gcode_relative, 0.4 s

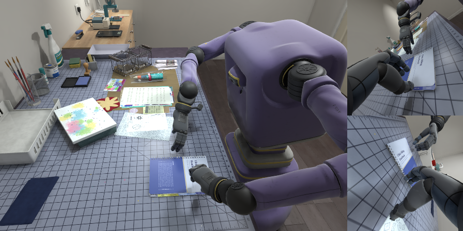R 526 211 33, 40 -3 -91, 3 100 -1, 82, tips 17 -9 105, 26 89 107, 7 89 107. L 468 434 48, 17 -30 -94, -47 81 -34, 26, tips 17 -19 106, 26 -61 107, 7 -61 107. Camera 600 853 646, -8 -79 -61, -100 9 2

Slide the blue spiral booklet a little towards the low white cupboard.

T1 G91 G1 X12.9 Y5.9 Z-14.7 A0.4 B-1.6 C-2.6 S82.6
T2 G91 G1 X-0.2 Y1.6 Z0.4
